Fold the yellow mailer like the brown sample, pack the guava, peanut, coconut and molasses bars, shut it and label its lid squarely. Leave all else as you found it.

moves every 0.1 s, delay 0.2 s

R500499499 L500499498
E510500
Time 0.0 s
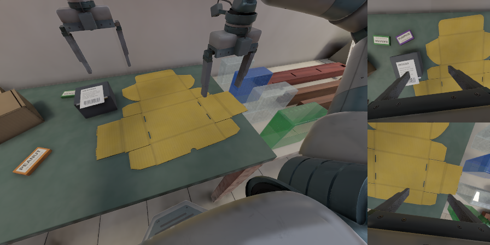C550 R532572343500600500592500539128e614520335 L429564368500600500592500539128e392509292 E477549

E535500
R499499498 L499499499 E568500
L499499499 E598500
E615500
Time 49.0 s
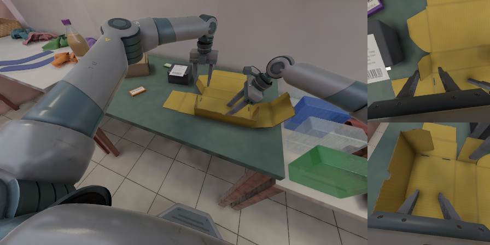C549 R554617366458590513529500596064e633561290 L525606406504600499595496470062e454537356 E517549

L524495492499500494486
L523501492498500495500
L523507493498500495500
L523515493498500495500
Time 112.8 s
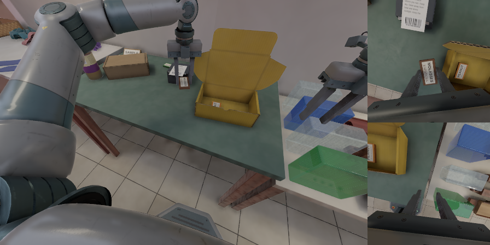C550 R605584319500600500596500471049e654531251 L502589381499600500600501505048e420529352 E517549

L576499475500513499500
L576499474500513499500
L575500475500513499500
L572505476500513499500e572505489
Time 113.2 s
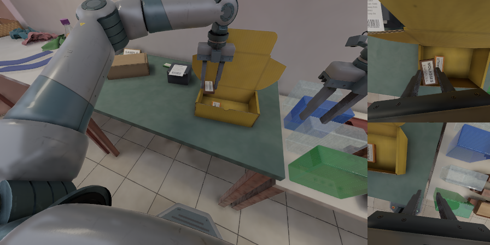C550 R605584319500600500596500471049e654531251 L531589372499600500599501488048e445527354 E517549

L559524480500510499500
L541545485501507499500
L521558493501504499500
L507558498
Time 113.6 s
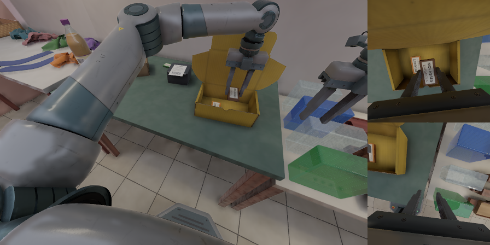C550 R605584319500600500596500471049e653531251 L555595364499600500596501474048e470529351 E517549

L500547499e503528504
L498534499500500500516e502520502
L498519499e502509500
Le502507500
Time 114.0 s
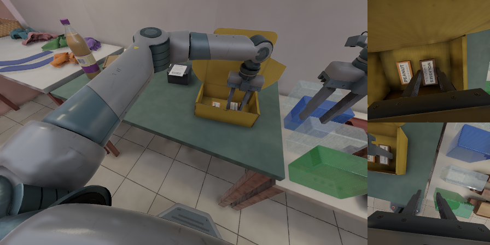C550 R605584319500600500596500471049e654531251 L559615363499600500596501471048e475542351 E517549

hold
hold
hold
hold
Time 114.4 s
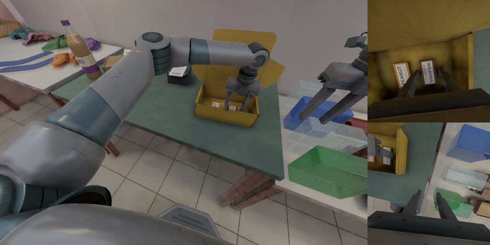C550 R605584319500600500596500471049e654531251 L559619363499600500596501471064e475544352 E517549

hold
hold
hold
L497499500
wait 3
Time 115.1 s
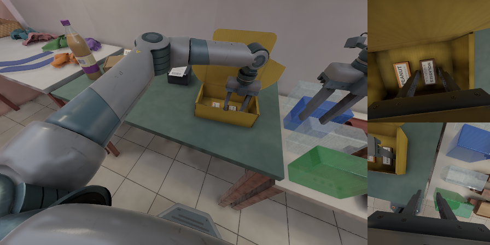C550 R605584319500600500596500471049e654531251 L559619363499600500596501471064e475544352 E517549

R499495486500500500504 L499477499
R498491473500501500508 L498453499
R498487461 L496431498e498463494
R498485456500500500505 L489427495500500500497e492458493
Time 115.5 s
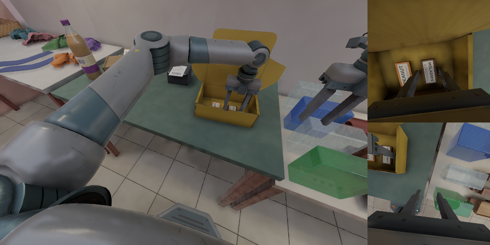C550 R605584316500600500596500471058e654531250 L559615363499600500596501471064e475544351 E517549

R498485454500500500500 L467442489
R498484452500500500504e508498465 L444463483500501500500
R497484452 L427481479
R497484451499501500504 L421489476499501500497
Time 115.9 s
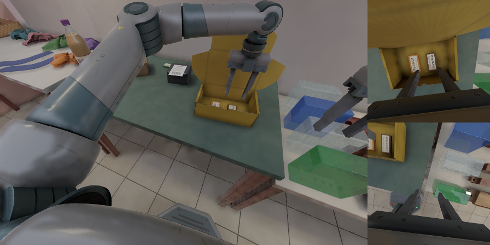C549 R604579303500600501596500471062e657530240 L554592362499600500596501471061e470529351 E517549

R498485453 L420493474
R499486456499501500503 L420494474499500501497e424498498
R499488460 L420494474e424496492
R499489464 L420494474499501501497
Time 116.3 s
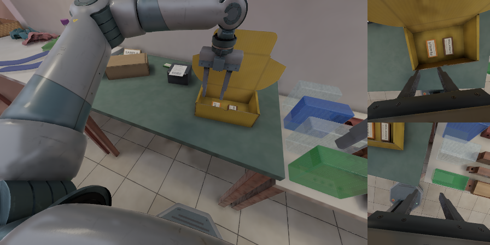C550 R604573284500600501595500470073e660530226 L524587353500600501595500470055e443525353 E517549

R499490469 L422494475
R498491475 L428494477
R499494484 L439496481
R499497493499500500503 L453497485
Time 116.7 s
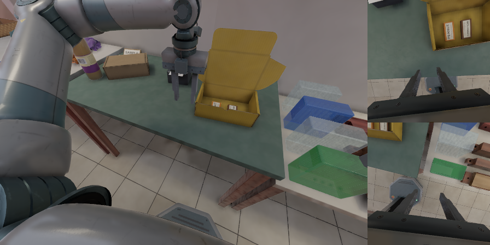C549 R604569272500600501595500469073e661532217 L496584344500600501595500470052e415524350 E517549

L471499491
L487499496499500501497
hold
hold
